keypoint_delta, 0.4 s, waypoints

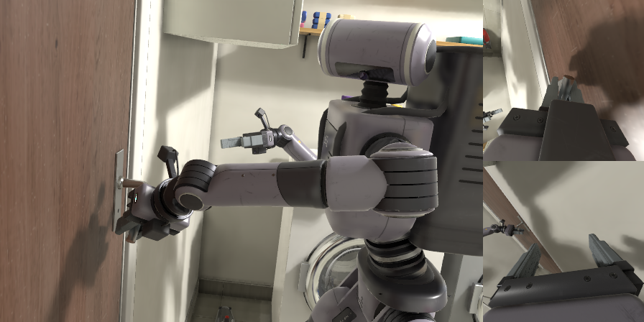R 6 279 1506, -77 7 -63, -60 25 76, 94. L -166 324 827, -58 59 56, -81 -39 -43, 22. Camera 1278, 2 22 98, 100 -10 0

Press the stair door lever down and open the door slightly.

R498501501501500500501501500 L513507504528511517493492497
